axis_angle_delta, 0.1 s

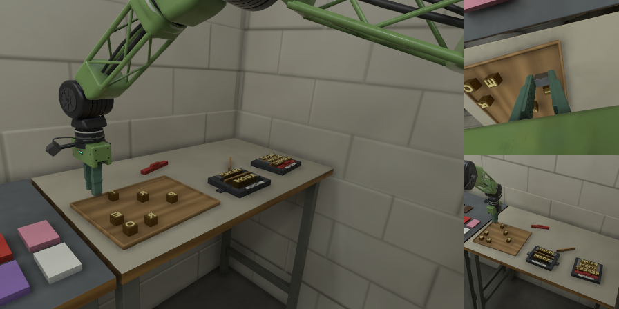R 1076 249 47, 0 -1 -100, 100 5 0, 24. Base. Camera 370 531 395, 62 -72 -30, -74 -67 8

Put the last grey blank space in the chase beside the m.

position: -1.6 -3.7 1.4; rotation: 0.34 0.71 -0.62 0.4; gripper: 1.3
base: 0.0 0.0 0.0
